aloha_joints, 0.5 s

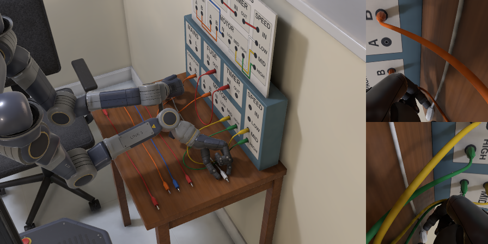R joints -38 32 35 69 -68 -61 -1, 597 -238 11, 0 -77 -64, 100 -1 1, 11, tips 14 29 124, 15 65 125, 7 44 74, -10 40 66, -22 39 59. L joints -17 31 -8 67 -52 -76 10, 598 195 12, 2 77 -64, -100 2 -1, 11, tips 14 -28 125, 15 -65 126, 6 -44 74, -10 -40 66, -21 -39 59. Torso joints 528. Base. Camera 137 -1064 1120, 27 67 -69, 91 -41 -3
[-0.303, 0.536, -0.134, 1.161, -0.909, -1.319, 0.173, 0.12, 0.014, -0.028, 0.125, 0.015, -0.065, 0.126, 0.006, -0.044, 0.074, -0.010, -0.040, 0.066, -0.021, -0.039, 0.059, -0.668, 0.562, 0.615, 1.208, -1.187, -1.068, -0.012, 0.12, 0.014, 0.029, 0.124, 0.015, 0.065, 0.125, 0.007, 0.044, 0.074, -0.010, 0.040, 0.066, -0.022, 0.039, 0.059, 0.528, 0.000, 0.000, 0.000]

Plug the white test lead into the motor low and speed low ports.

[-0.303, 0.537, -0.133, 1.163, -0.902, -1.321, 0.166, 0.03, 0.015, -0.034, 0.125, 0.015, -0.060, 0.125, 0.006, -0.044, 0.074, -0.010, -0.040, 0.065, -0.021, -0.039, 0.059, -0.667, 0.562, 0.617, 1.209, -1.181, -1.068, -0.018, 0.06, 0.015, 0.033, 0.124, 0.015, 0.062, 0.125, 0.007, 0.044, 0.074, -0.010, 0.040, 0.065, -0.021, 0.039, 0.059, 0.527, 0.000, 0.000, 0.000]
